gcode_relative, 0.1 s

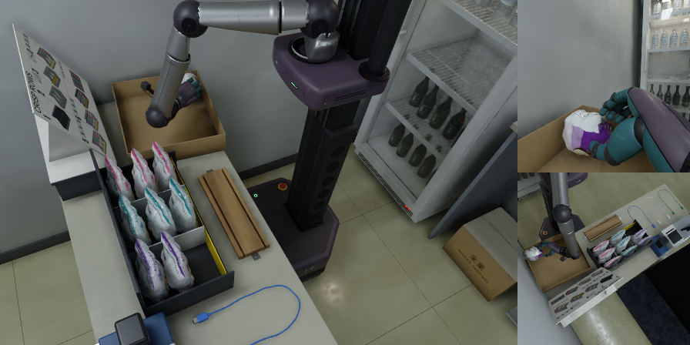R 366 -324 916, -24 -77 -59, -88 -8 47, 44, tips 15 18 124, 21 77 125, 4 79 125, -13 80 122, -28 81 110. Base. Camera 683 838 1896, -32 -55 -77, -90 42 8

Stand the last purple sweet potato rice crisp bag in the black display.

G91 G1 X-1.2 Y-3.4 Z-3.0 A0.1 B0.2 C0.4 S47.8
